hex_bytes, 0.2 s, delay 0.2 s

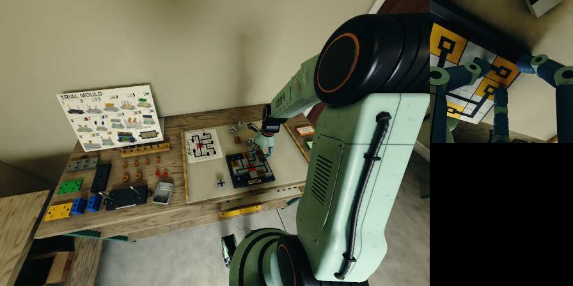R 225 621 406, 2 100 0, 98 -2 20, 37, tips 0 -23 145, 25 14 147, -25 14 147. Base. Camera 682, 0 80 59, 100 0 0

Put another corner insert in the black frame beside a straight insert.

8008008008008008009E2800800800800800800800800800800800800
